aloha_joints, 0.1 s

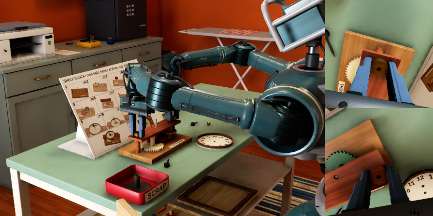R joints 102 25 -99 81 -78 88 -103, 519 -104 93, 0 0 -100, -36 -93 0, 24. L joints 103 20 -102 71 104 -88 134, 551 103 94, 0 0 -100, 100 -10 0, 25. Torso joints 253. Base. Camera -140 1253 604, 44 -85 -30, -89 -46 0
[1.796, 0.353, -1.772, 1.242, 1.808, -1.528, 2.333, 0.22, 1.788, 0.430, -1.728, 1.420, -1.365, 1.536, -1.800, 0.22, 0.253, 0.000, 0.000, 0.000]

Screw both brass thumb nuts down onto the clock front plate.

[1.779, 0.356, -1.745, 1.243, 1.786, -1.542, 1.866, 0.00, 1.801, 0.430, -1.750, 1.419, -1.351, 1.523, -1.334, 0.00, 0.253, 0.000, 0.000, 0.000]
